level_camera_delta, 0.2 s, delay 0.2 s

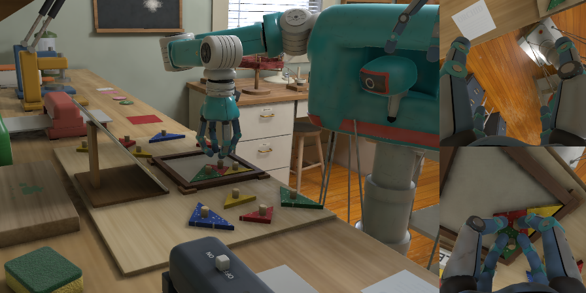R 5 306 893, 0 100 1, 36 1 -93, 22, tips 0 -18 123, 18 0 122, 0 17 123, -18 0 123. L 319 52 619, 0 100 0, -81 0 58, 126, tips 0 73 123, 73 0 123, 0 -73 123, -73 0 123. Base. Camera 368, 1 31 95, 100 -3 0

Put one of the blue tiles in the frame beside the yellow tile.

R454481576500512499503t500499500i501500501m500502501r499500500 L500500501500500500500
